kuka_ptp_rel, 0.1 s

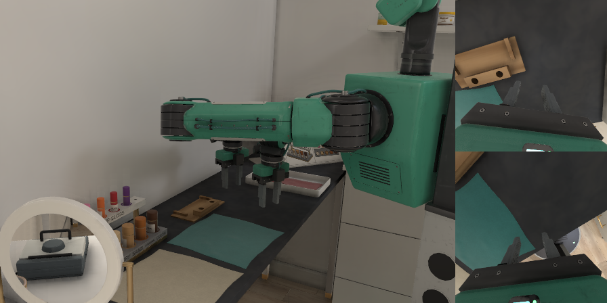R joints 80 -4 -97 102 -102 86 -70, 383 157 78, 1 0 -100, -6 -100 0, 46. L joints 85 35 -99 99 84 -78 62, 584 138 75, 0 -2 -100, -6 -100 2, 46. Torso joints 609. Base. Camera -486 1059 567, 74 -62 -26, -64 -77 3

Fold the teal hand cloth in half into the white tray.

SET_base({forward 0.0, left 0.0, turn_left 3.26})
